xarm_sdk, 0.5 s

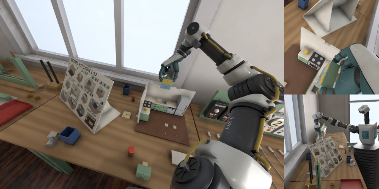R 360 -526 266, -26 6 -96, 79 59 -17, 34, tips 15 14 124, 16 81 125, 6 45 63, -10 42 56, -22 41 51. Base. Head -45 30. Camera 147 -73 503, 51 -61 -61, -70 -71 12
arm.set_servo_cartesian([359.6, -525.5, 265.5, -169.8, -11.7, 124.5])
arm.set_gripper_position(297)
arm.move_thumb(15.4, 14.3, 124.1)
arm.move_index(15.6, 81.2, 125.1)
arm.move_middle(6.4, 44.6, 63.0)
arm.move_ring(-9.9, 42.5, 56.1)
arm.move_little(-21.7, 41.3, 51.2)
base.move(0.0, 0.0, 0.0)
head.move(-45.1, 30.0)

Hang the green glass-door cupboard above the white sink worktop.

arm.set_servo_cartesian([357.7, -525.0, 266.3, -169.7, -11.4, 124.5])
arm.set_gripper_position(161)
arm.move_thumb(16.2, 27.4, 122.2)
arm.move_index(16.6, 68.0, 123.5)
arm.move_middle(6.3, 44.6, 63.0)
arm.move_ring(-10.0, 42.7, 55.8)
arm.move_little(-21.1, 41.0, 51.9)
base.move(-1.2, 13.8, -4.1)
